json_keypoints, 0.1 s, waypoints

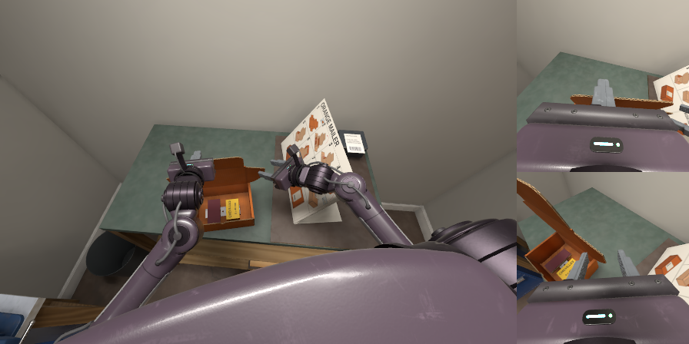R 496 -163 208, 70 46 -54, 55 -84 0, 55. L 540 51 301, 89 -13 -43, -15 -99 0, 0. Base. Head -16 56. Camera 121 -21 782, 54 -15 -83, -27 -96 0
{"right": {"points": [411.7, -218.0, 272.9, 475.7, -131.7, 207.6, 516.6, -194.2, 207.9]}, "left": {"points": [433.3, 67.3, 352.8, 539.0, 41.6, 301.1, 541.9, 61.4, 301.1]}, "base": [0.0, 0.0, 0.000], "head": [-0.278, 0.978]}

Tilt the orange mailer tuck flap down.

{"right": {"points": [413.8, -218.8, 272.4, 477.2, -132.4, 206.7, 518.1, -194.9, 206.4]}, "left": {"points": [421.2, 69.8, 344.7, 528.8, 43.7, 297.3, 531.8, 63.5, 297.3]}, "base": [0.1, -0.7, 0.001]}
